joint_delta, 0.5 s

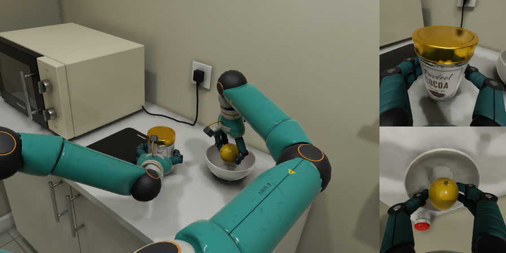R joints 96 79 -55 75 -100 92 173, 620 -452 80, 16 -15 -98, 90 44 8, 47, tips 0 -32 145, 12 31 147, -12 32 146. L joints 130 -4 -113 58 -148 64 27, 652 -249 67, 95 -18 -26, -18 -98 -1, 70, tips 0 45 145, 12 -42 146, -12 -42 146. Torso joints 372. Camera -133 -218 600, 86 -12 -49, -10 -99 6

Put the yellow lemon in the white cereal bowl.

R394465610508433503500485t500515496i500488497m500488497 L499499500499500500500485t500463490i500531493m500530494
